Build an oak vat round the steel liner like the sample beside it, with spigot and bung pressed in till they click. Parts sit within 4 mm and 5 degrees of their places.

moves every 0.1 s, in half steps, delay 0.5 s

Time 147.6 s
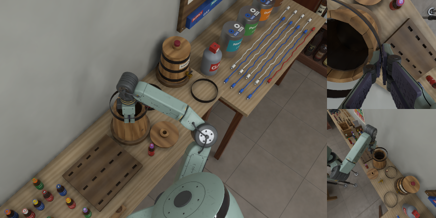C560 R482819420501600492506492401001e558791390

R499500521502502501522
R499500527504502501500
R498500530
hold
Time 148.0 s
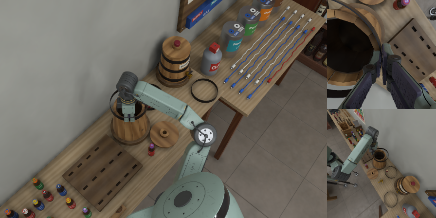C560 R482821422501600492507492401001e558792391

hold
hold
hold
hold
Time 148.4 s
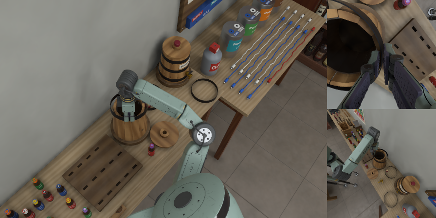C560 R482821424501600491506491401011e557793392

hold
R499508498504498501500
R499516496507494502500
R499528498
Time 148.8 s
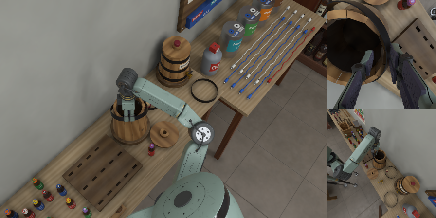C560 R482821426501600492506492400028e556793392

R501538502
R501550504
R501560504
R501558504
R501558504e517526510
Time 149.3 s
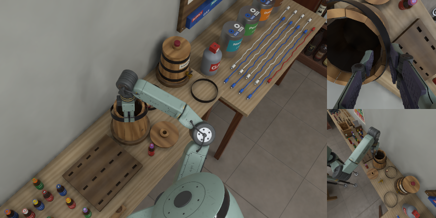C560 R481822425500600495508495400028e557793392

R499558504e515526510
R499556504e513524509
R499550504
R501538504
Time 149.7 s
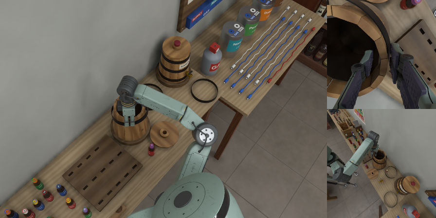C560 R482831424500600495509495401029e560796392

R502522499
R501510496
R501504496
R501500496502500499500
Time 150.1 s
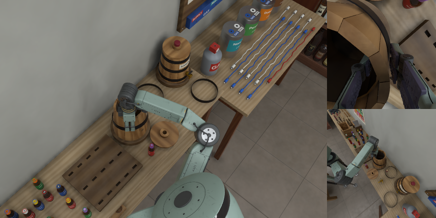C560 R482842423500600494509494401029e563801394

hold
hold
hold
R501480502
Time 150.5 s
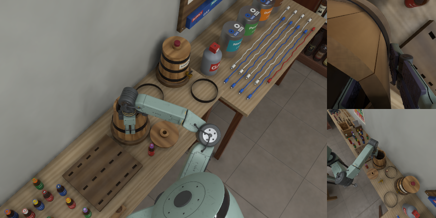C560 R482847422500600495509495401028e565803394

R499458504
R499440504
R499432504
R500428506
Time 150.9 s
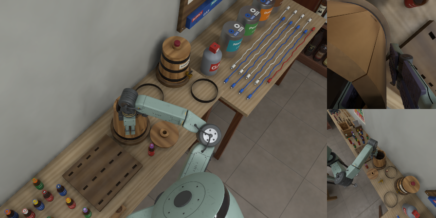C560 R482847422500600496509496400028e565802394

R500426506e478476494
R500428506e476478494
R502428508e476476494
R510432514500498500500
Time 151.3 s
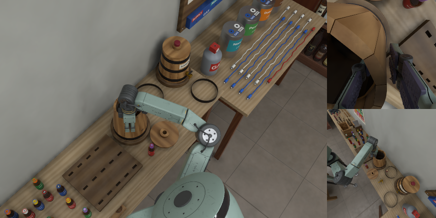C560 R482838422500600496509496400028e563798392

R525442522501496502497
R547472535502488506497
R567502548502480508500e537532507
R582526565499472504500
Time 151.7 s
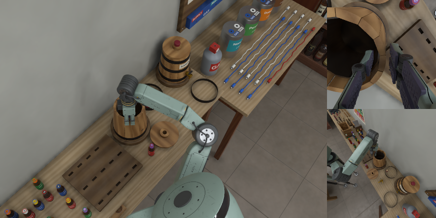C560 R482824424500600496509496400028e559794391

R587540576499468502500
R580554580498464499500e524536512
R570566583498464494500e510534516
R549580582500470494500
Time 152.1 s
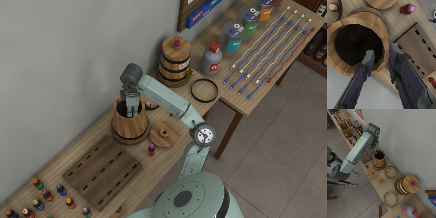C560 R487813428498600496513496401025e558791390

R532594578500476494500
R523604577500480494500
R515606571501482496500
R510608561501486496500e489536520
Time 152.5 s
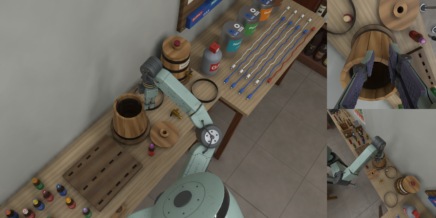C560 R504820443497600494535496406025e566800393

R508608552501492496500e492530515
R503590534503496497500
R500562516
R499530504
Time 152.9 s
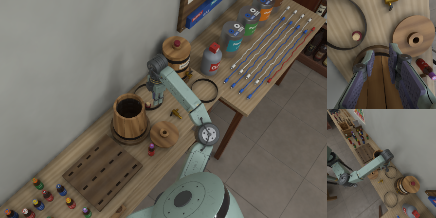C560 R512839459502600493551493415025e565810398

hold
hold
hold
R500512500500500500492
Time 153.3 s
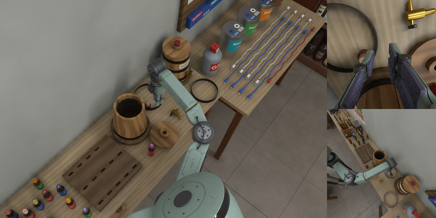C560 R514860470505600492557491418025e563817402

R500526500
R501540502
R501544502
R500540500
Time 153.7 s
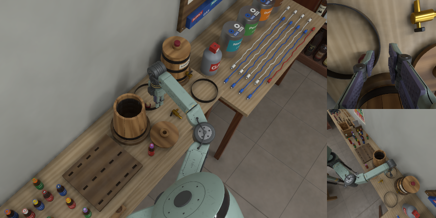C560 R514864470505600494557492418025e564819402

R499532498
R499516498
R500506500
hold
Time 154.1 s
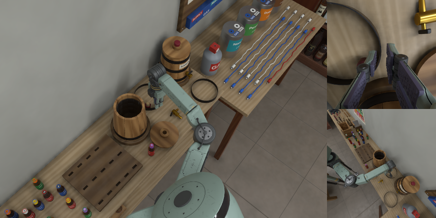C560 R514871470505600494557492418017e565822403

R500500500500500500483
hold
hold
hold
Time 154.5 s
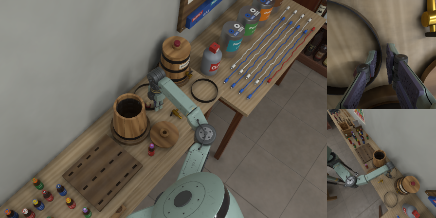C560 R514875470505600494557492418017e566824403

hold
hold
hold
hold
R500498500
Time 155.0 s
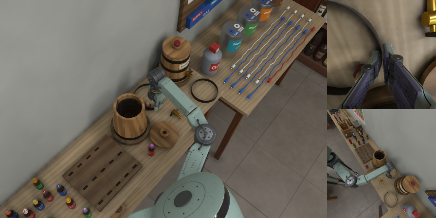C560 R514875470505600494557492418002e566824403

R500482500
R500466500
R500456500
R500458500
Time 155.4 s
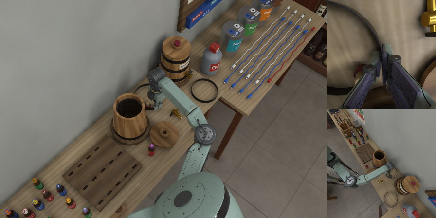C560 R514875470505600494557492418002e566824403

R500472500
R500490500
hold
hold
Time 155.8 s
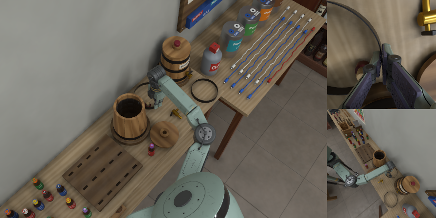C560 R514870470505600493557492418001e565821402

R500478500501498502500
R501450502501494502500
R503414510501478504500
R504390515500462506500
R504380522499450511500
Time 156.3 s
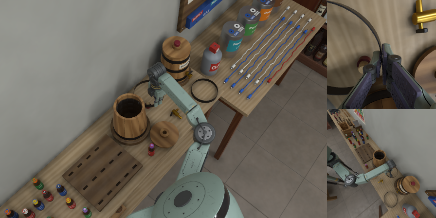C560 R514866470505600493557491418001e564820402

R502382522501444512500
R497396519503440512500
R493410514507436511500
R491426511508434508500e448458491
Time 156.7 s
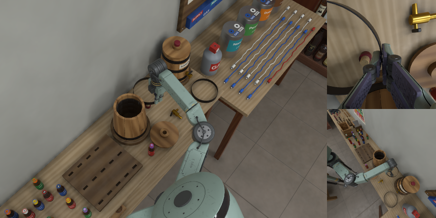C560 R515857471504600493563492422001e562816402

R487438506510434506500e455458487
R483450498510436506500e470468489
R479460493509436504500e483476490
R478468489509434502500e495482491
